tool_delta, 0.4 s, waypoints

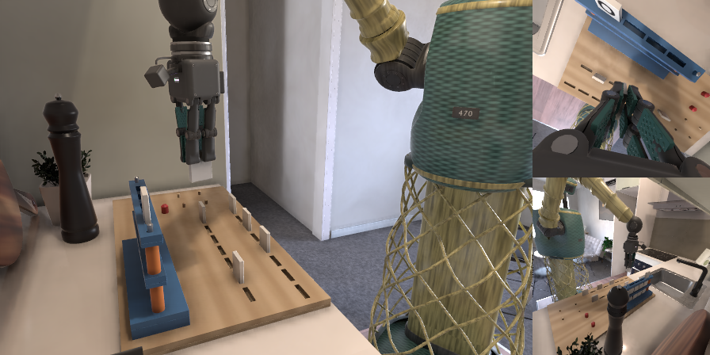R -115 141 600, 0 100 0, -61 0 79, 7. Base. Camera 381, 0 30 95, 100 0 0

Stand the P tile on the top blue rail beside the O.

R543495492500500591493 B500500500
